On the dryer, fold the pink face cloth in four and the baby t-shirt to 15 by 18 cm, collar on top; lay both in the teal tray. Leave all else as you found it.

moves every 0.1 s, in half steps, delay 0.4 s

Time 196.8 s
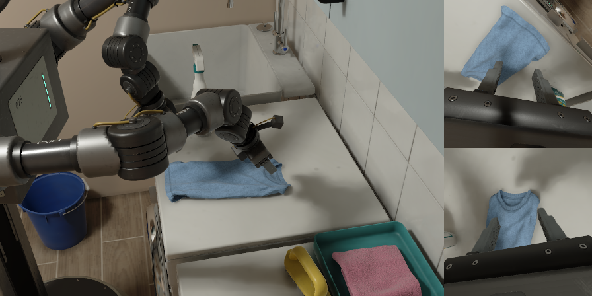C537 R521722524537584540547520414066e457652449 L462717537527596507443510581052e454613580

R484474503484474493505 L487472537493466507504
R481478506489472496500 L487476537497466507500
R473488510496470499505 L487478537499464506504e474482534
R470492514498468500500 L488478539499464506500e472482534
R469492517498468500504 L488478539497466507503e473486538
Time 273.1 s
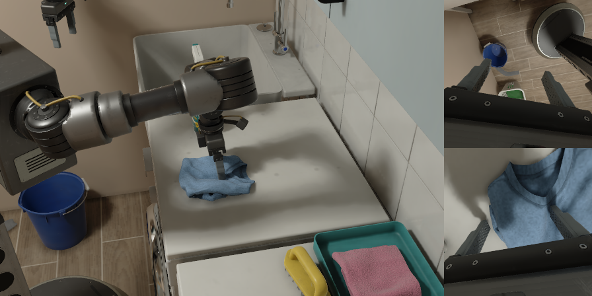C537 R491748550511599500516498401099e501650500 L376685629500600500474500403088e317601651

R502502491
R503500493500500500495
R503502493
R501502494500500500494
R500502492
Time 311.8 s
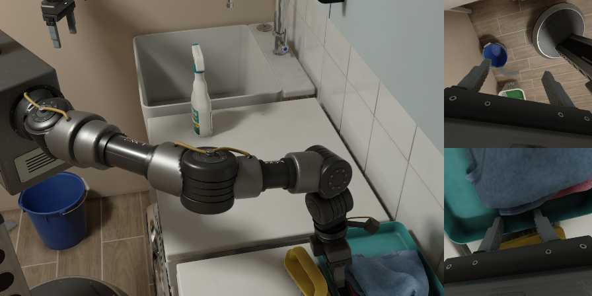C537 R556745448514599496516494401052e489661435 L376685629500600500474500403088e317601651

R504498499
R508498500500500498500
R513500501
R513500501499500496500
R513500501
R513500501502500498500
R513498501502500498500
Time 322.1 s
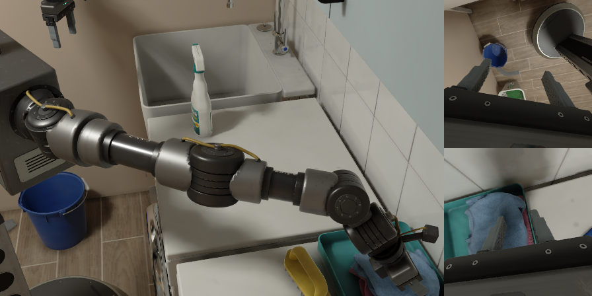C537 R592726428557582509516500401044e492663440 L376685629500600500474500403088e317601651

R502532502
R500526500
R498520500500500500492
R498512502
R498506502500500500490
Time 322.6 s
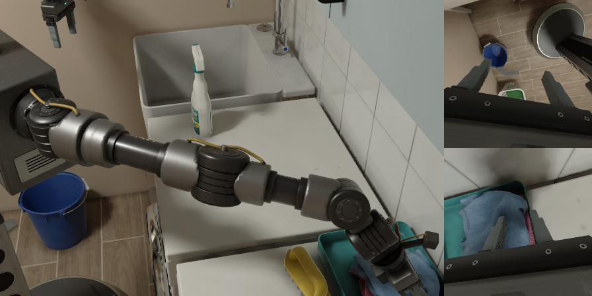C537 R594733429556582509517500401041e494667444 L376685629500600500474500403088e317601651

R500504502
R499506504500500500492
R499508504
R498510502500500500493
R500508500500500500493
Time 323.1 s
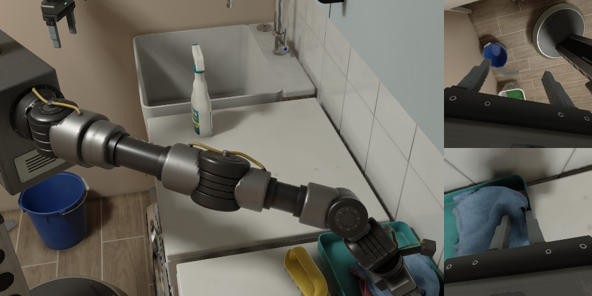C537 R594737429556582509517500401023e494670444 L376685629500600500474500403088e317601651

R500506500500500498495
hold
hold
hold
hold
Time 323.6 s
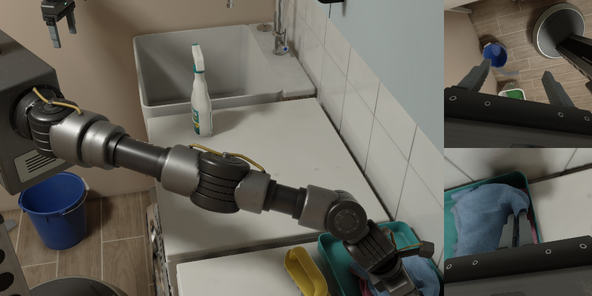C537 R594740430556582509517500401006e494671444 L376685629500600500474500403088e317601651

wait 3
R500498500
R500488500
R498474502500500502500
R496462503
R495454505
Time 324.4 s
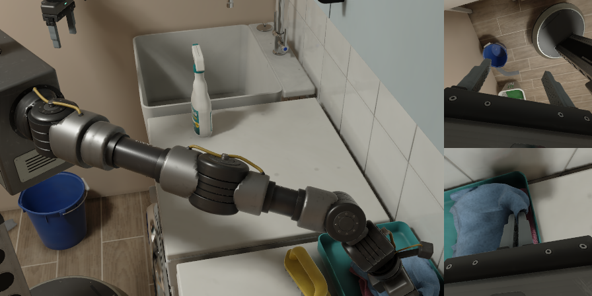C537 R594740430557582509517499401004e494671443 L376685629500600500474500403088e317601651

R495450507502502500500
R496448509502502502500
R494450509
R495454513
R493454518498500502500
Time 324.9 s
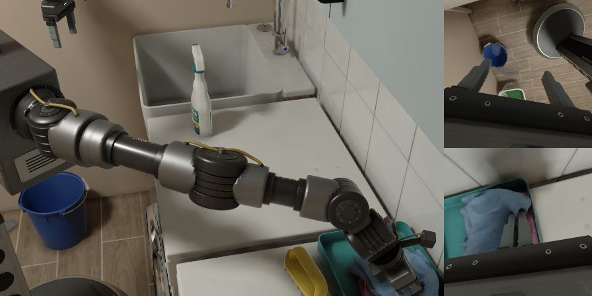C537 R593731431556582509517500401004e493666442 L376685629500600500474500403088e317601651

R494454522499500504500
R493454526
R493456526500500502500
R494464522500500502500
R495474515
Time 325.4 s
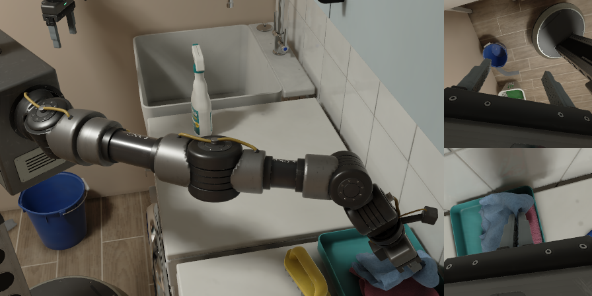C537 R592719434555583509516500401004e492659440 L376685629500600500474500403088e317601651

R498488509
R499496504
hold
hold
hold
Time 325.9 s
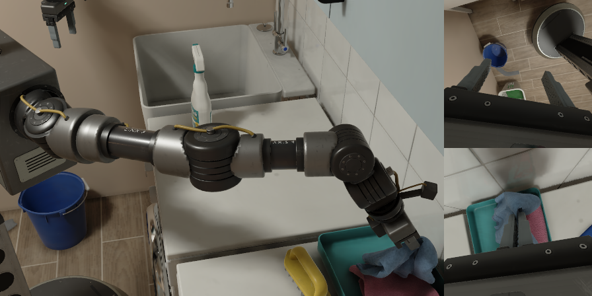C537 R590710439554584509516500401004e492653442 L376685629500600500474500403088e317601651

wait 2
R497478507
R496456511500500502500
R492436522
R488432529498500502500
R485440536498498502500
R483456538
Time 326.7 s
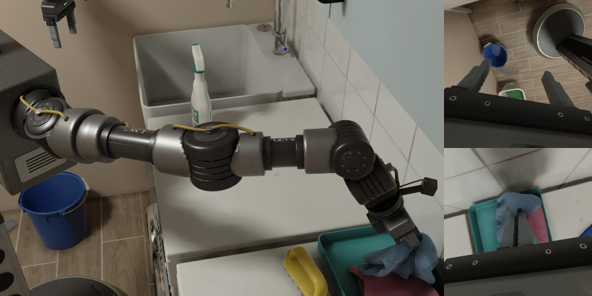C537 R590707440554584509516501401004e492652441 L376685629500600500474500403088e317601651

R480470549498500502500e492480489
R476478560499500504500e490484490
R471482569e492492489
R469484576501500504500e495492497
R467488576
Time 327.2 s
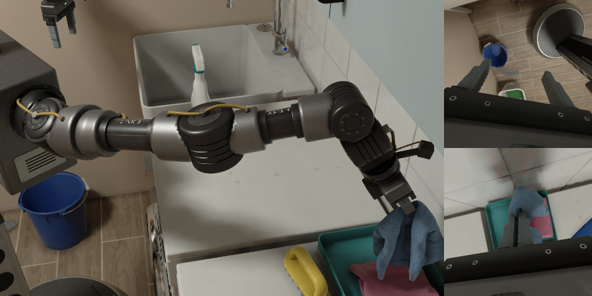C537 R587693449552585509516500401004e492644444 L376685629500600500474500403088e317601651

R464492575501500504500
R461496569
R460498565501498504500
R455500560499498506500
R452500557e499484506
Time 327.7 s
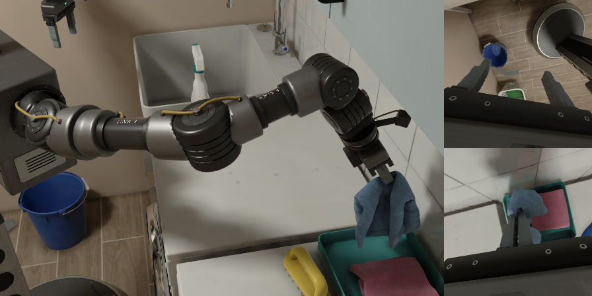C537 R579689467550586508516500401004e490642442 L376685629500600500474500403088e317601651

R457498548501500504500e496482503
R466498534501500504500
R481500516
hold
hold
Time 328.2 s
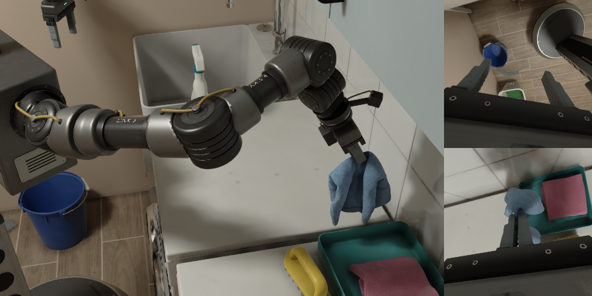C537 R569689483547588508517500401004e490640443 L376685629500600500474500403088e317601651

hold
hold
hold
hold
hold
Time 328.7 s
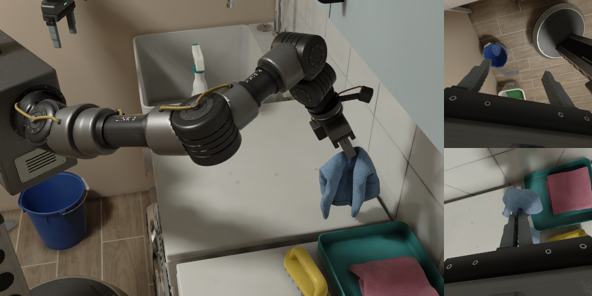C537 R565689486546589508516500401004e489639443 L376685629500600500474500403088e317601651

hold
hold
hold
hold
hold
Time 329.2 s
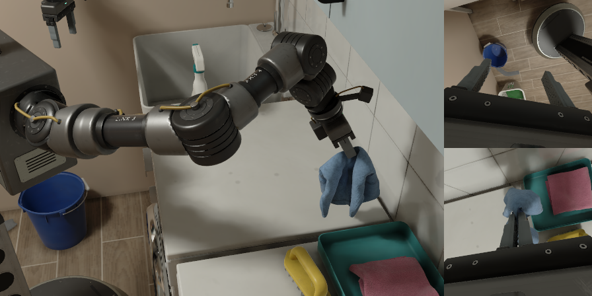C537 R565689486546588508516500401004e489639443 L376685629500600500474500403088e317601651

hold
hold
hold
hold
hold
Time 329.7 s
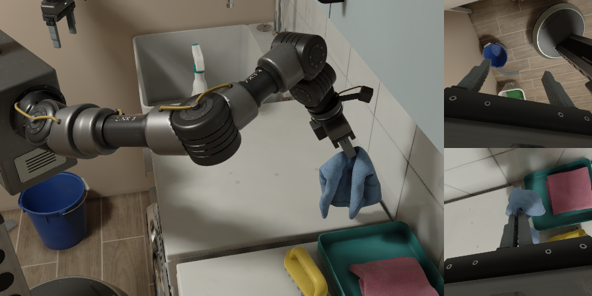C537 R565689486546588508516500401004e489639443 L376685629500600500474500403088e317601651

hold
hold
hold
hold
hold
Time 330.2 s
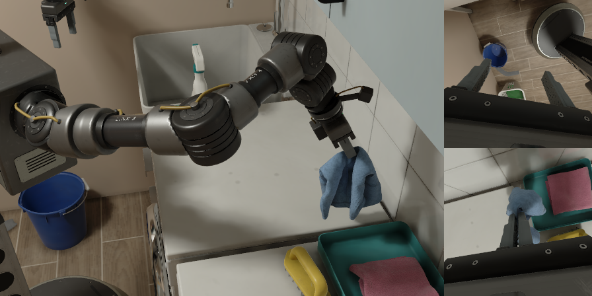C537 R565689486546588508516500401004e489639443 L376685629500600500474500403088e317601651

hold
hold
hold
hold
hold
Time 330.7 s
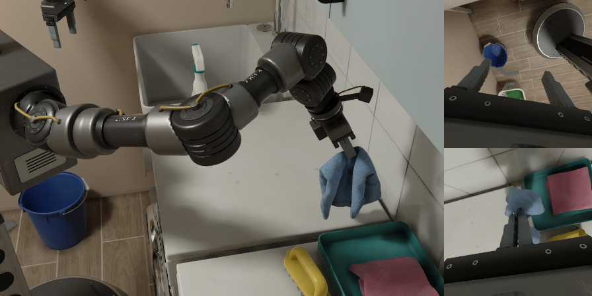C537 R565689486546588508516500401004e489639443 L376685629500600500474500403088e317601651

hold
hold
hold
hold
hold
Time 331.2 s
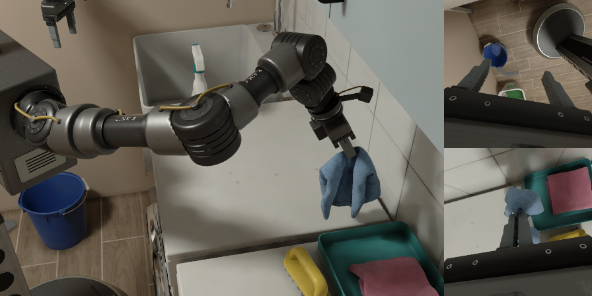C537 R565689486546588508516500401004e489639443 L376685629500600500474500403088e317601651

hold
hold
hold
hold
hold
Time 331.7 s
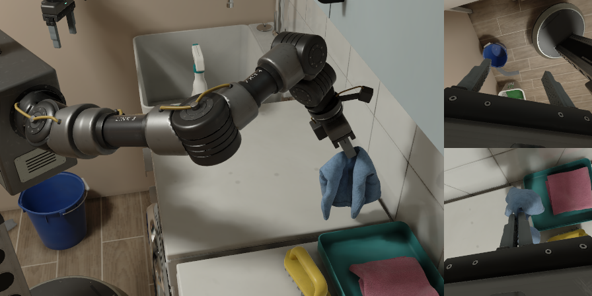C537 R565689486546588508516500401004e489639443 L376685629500600500474500403088e317601651

hold
hold
hold
hold
R494500509502508498500
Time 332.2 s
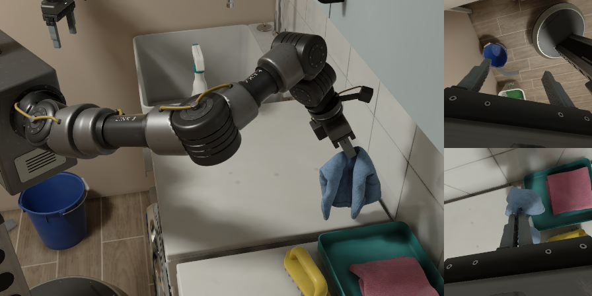C537 R565689486546588508516500401004e489639443 L376685629500600500474500403088e317601651

R488500519502518498500e500484510
R483500528501528496500e502478520
R478500533503534495500e506478527
R476504533503536495500e506480531
R476504532503536495500e504468538
R477506529504536497500e503464542
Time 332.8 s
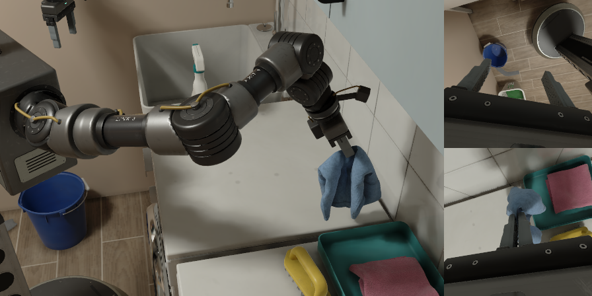C537 R564689488547588506511501401004e489638444 L376685629500600500474500403088e317601651

R477504529503536495500e501462547
R477504527503536495500e500464551
R475504526503536495500e499464553
R474506524503536495500e497464556
R476506523503536495500e498468562
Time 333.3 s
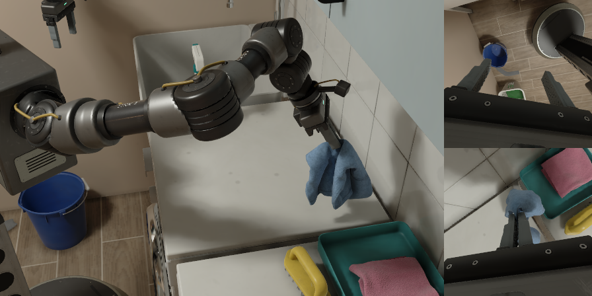C537 R559690496551586492479504402004e491631452 L376685629500600500474500403088e317601651

R476508523505536495500e498472560
R476508521507536494500e497476556
R476508521507536494500e496480552
R477508519509536494500e496486550
R477510519509536494500e495488546
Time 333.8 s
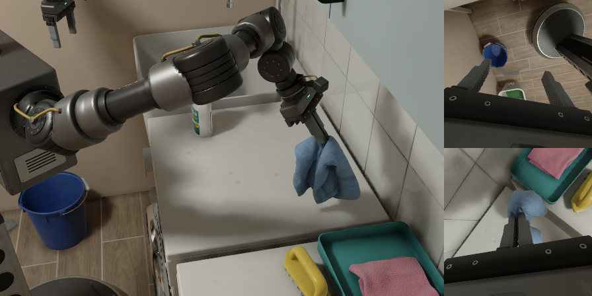C537 R553691503550584478450508414004e490622466 L376685629500600500474500403088e317601651

R477512519509534494500e497492544
R475512519509534494500e497492544
R475514519509536496500e496494542
R477514517509536494500e496496540
R477514515509536494500e497500535
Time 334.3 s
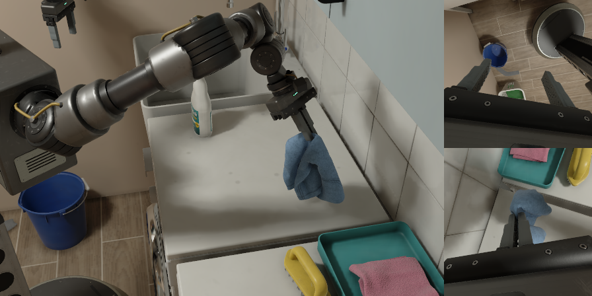C537 R547694508546583468426517435004e490617480 L376686629500600500474500403088e317601651

R477514515509534494500e497500533
R478514513509534494500e498502531
R482514510507528494500e499502523
R487510507505520497500e499502516
R493506504504512499500
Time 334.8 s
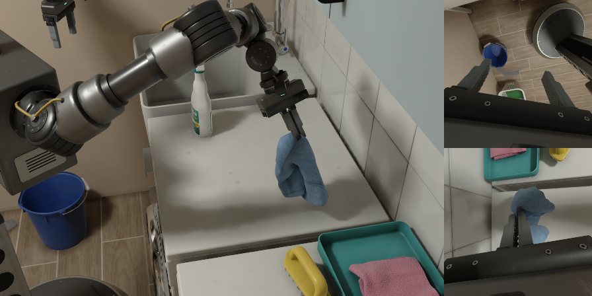C537 R541697513540583461411526463004e489616490 L376686629500600500474500403088e317601651

hold
hold
hold
hold
hold
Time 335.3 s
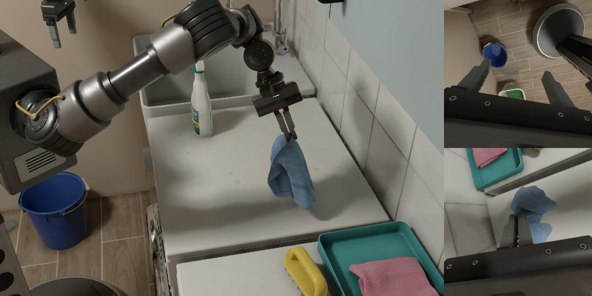C537 R537700515534584458406531484004e489617496 L376685629500600500474500403088e317601651

hold
hold
hold
R491510498
R481524498
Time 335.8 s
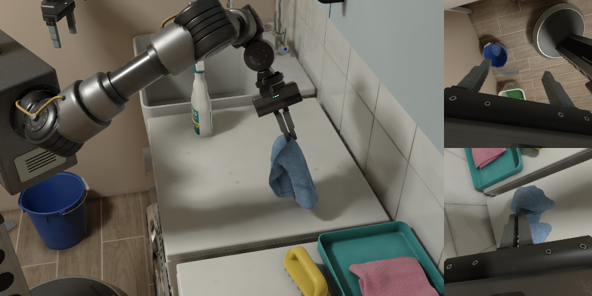C537 R537700515534584458406531485004e489617496 L376685629500600500474500403088e317601651

R471536496
R466540495500500502500
R462542496e502506502
R460540496500500502500e500502508
R456536495498500502500e501504506
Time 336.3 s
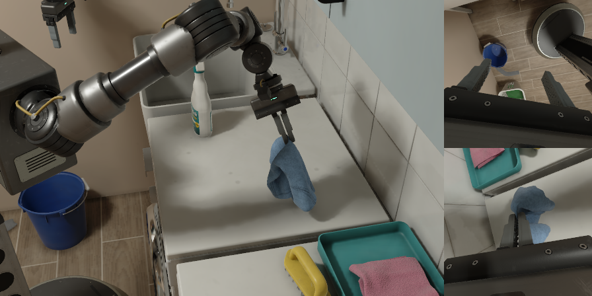C537 R535703515534584458406531485004e489617495 L376685629500600500474500403088e317601651

R454532493499500504500e504508501
R453532491
R453532489
R451530490501500504500
R449526492
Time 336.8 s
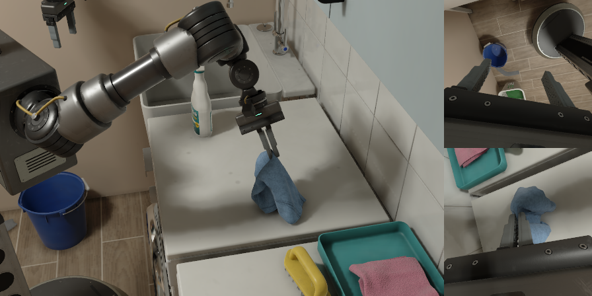C537 R525713514534584458406530484004e490620496 L376685629500600500474500403088e317601651

R449526492
R449530492498502502500
R449530492499502504500
R451530492499500506500
R451532490499500506500
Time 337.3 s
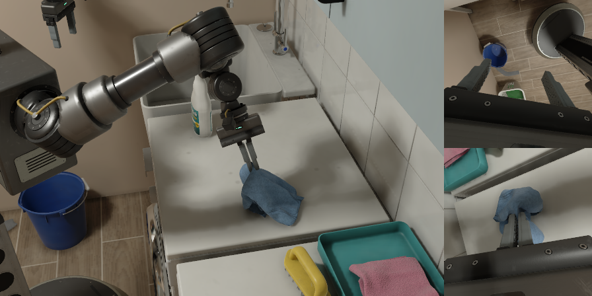C537 R513721512532585458405528484004e492622496 L376685629500600500474500403088e317601651

R451532490499500506500e502516522
R451530492499500506500
R451530492
R451530492499502504500
R453530491499502506500
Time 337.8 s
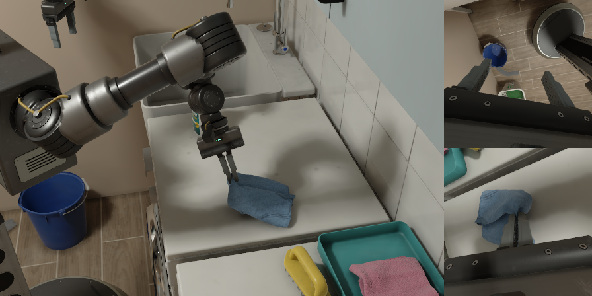C537 R500729510529586457404524484004e493627499 L376685629500600500474500403088e317601651

R451530492499500506500
R449530492499500506500
R449530492499500506500
R451528492499500506500
R460522492499500506500
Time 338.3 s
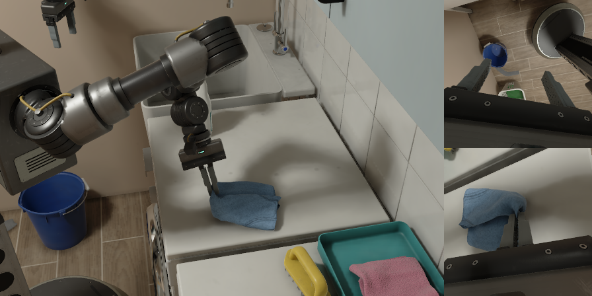C537 R487737508525586457403520484004e494632506 L376685629500600500474500403088e317601651

R470516494
R485508497
hold
hold
hold
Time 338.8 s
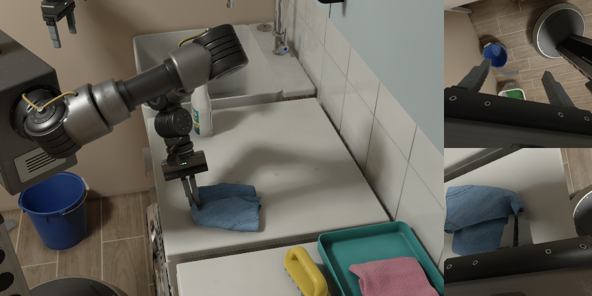C537 R475744506521587456403515483004e495639513 L376685629500600500474500403088e317601651

R500500500498500500512
R500498500498500500525
R500496500
R500490500500500500512
R500478498
R500464498500500500505e491460488
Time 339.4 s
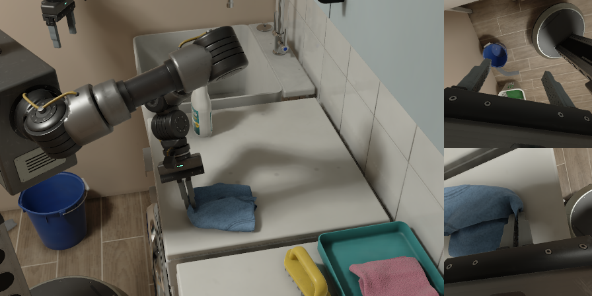C537 R473745505521587456402515484007e495641515 L376685629500600500474500403088e317601651

R500454500e489448484
R500450502500500502508e487446476
R511458504501492504500
R526468507503484505513
R541470510504476509500
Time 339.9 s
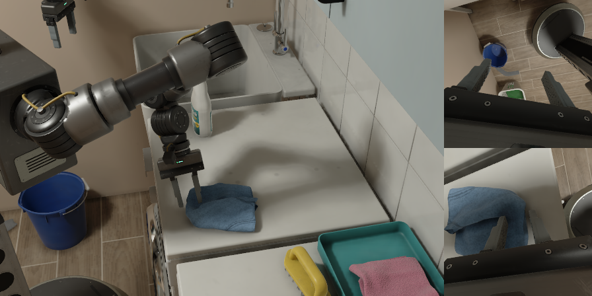C537 R473741505520587456402514483038e494636513 L376686629500600500474500403088e317601651

R548466513504472511513
R548464513504468511500
R545466511504468511508
R541468512504468511500
R539472510502466510504
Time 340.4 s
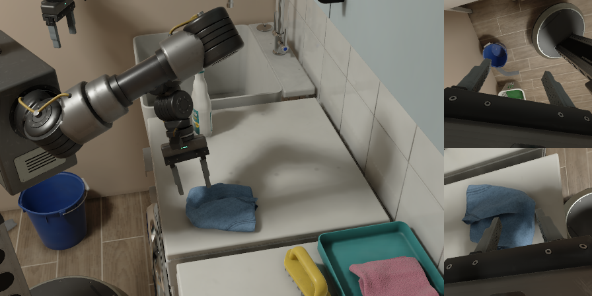C537 R478730507521589459404511474059e492626503 L376686629500600500474500403088e317601651

R537474509501466506500
R535476509503466505505
R533476510503466505500e492488463
R533476510503466505505
R531478510503466505500
